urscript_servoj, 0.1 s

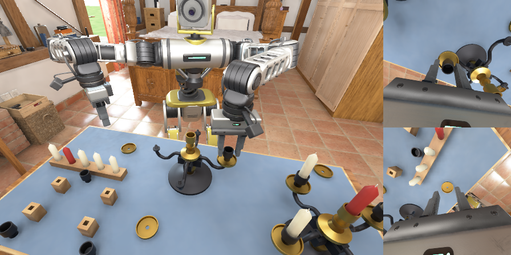R joints 118 75 -104 114 102 -99 100, 370 -340 165, 0 0 -100, -88 -48 0, 38. L joints 102 6 -98 56 -76 91 -138, 544 30 148, 0 0 -100, -13 -99 0, 37. Torso joints 351. Base. Camera 889 -120 488, -80 10 -59, 12 99 1
servoj([2.0626, 1.3062, -1.8235, 1.9899, 1.7793, -1.7225, 1.7506]) # right
rq_move(167) # right
servoj([1.7882, 0.1061, -1.7164, 0.9790, -1.3272, 1.5949, -2.4143]) # left
rq_move(170) # left
set_torso([0.351])
set_base([0.000, 0.000, 0.0000])

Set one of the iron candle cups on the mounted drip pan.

servoj([1.7963, 0.0978, -1.7362, 0.9635, -1.3072, 1.5883, -1.9191]) # left
set_base([0.000, 0.000, -0.0003])
